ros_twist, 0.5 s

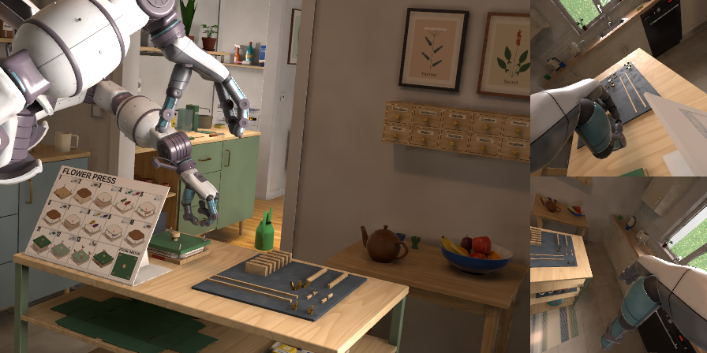R 392 -514 532, 1 -1 -100, 100 0 1, 119, tips 21 -14 152, 30 130 154, 6 130 155. L 587 167 146, 2 0 -100, -71 70 -1, 2, tips 24 -41 133, 28 -72 135, 9 -55 81. Base. Camera 68 -1783 687, 34 92 -18, 94 -33 8

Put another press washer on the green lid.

right_twist: {linear: {x: 0.000, y: 0.000, z: 0.000}, angular: {x: 0.00, y: 0.00, z: 0.00}}
right_gripper: {position: 0.119}
right_thumb: {thumb_x: 0.000, thumb_y: 0.000, thumb_z: 0.000}
right_index: {index_x: 0.000, index_y: 0.000, index_z: 0.000}
right_middle: {middle_x: 0.000, middle_y: 0.000, middle_z: 0.000}
left_twist: {linear: {x: -0.060, y: 0.147, z: -0.090}, angular: {x: 0.00, y: 0.01, z: -0.42}}
left_gripper: {position: 0.000}
left_thumb: {thumb_x: 0.000, thumb_y: 0.000, thumb_z: 0.000}
left_index: {index_x: 0.000, index_y: 0.000, index_z: 0.000}
left_middle: {middle_x: 0.000, middle_y: 0.000, middle_z: 0.000}
cmd_vel: {linear: {x: 0.000, y: 0.000}, angular: {z: 0.000}}
